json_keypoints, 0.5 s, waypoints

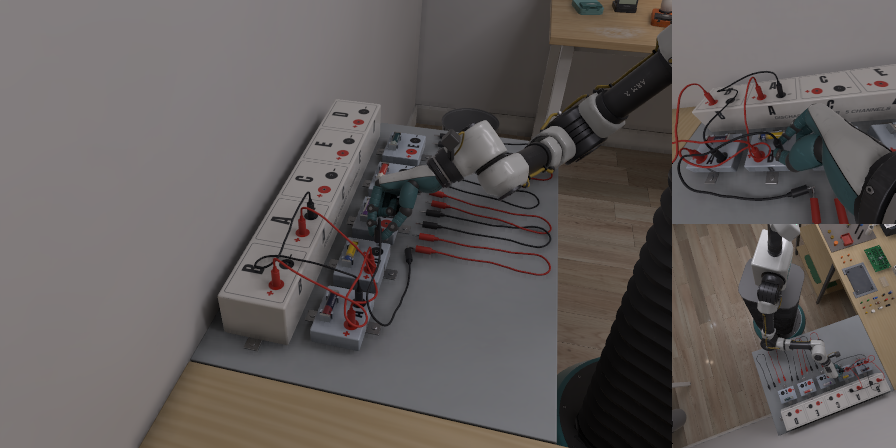R 528 -435 891, 68 22 -70, 32 -95 1, 1, tips 15 36 124, 16 58 126, 6 45 63, -10 43 56, -22 42 51. Base. Camera 1112 161 1576, -49 -60 -63, -77 64 -2
{"arm": {"points": [446.7, -461.7, 974.8, 524.9, -425.0, 890.9, 531.8, -445.1, 891.2], "thumb": [15.4, 35.6, 124.3], "index": [15.6, 58.3, 126.1], "middle": [6.0, 45.3, 62.9], "ring": [-10.2, 42.7, 56.0], "little": [-22.2, 41.5, 51.4]}, "base": [0.0, 0.0, 0.000]}

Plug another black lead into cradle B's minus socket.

{"arm": {"points": [447.2, -465.2, 962.0, 525.7, -426.6, 879.2, 532.2, -445.7, 878.9], "thumb": [15.6, 44.3, 122.2], "index": [16.6, 49.3, 123.2], "middle": [5.8, 45.3, 63.0], "ring": [-10.3, 42.8, 55.7], "little": [-21.4, 41.6, 51.4]}, "base": [-0.1, 0.0, 0.000]}
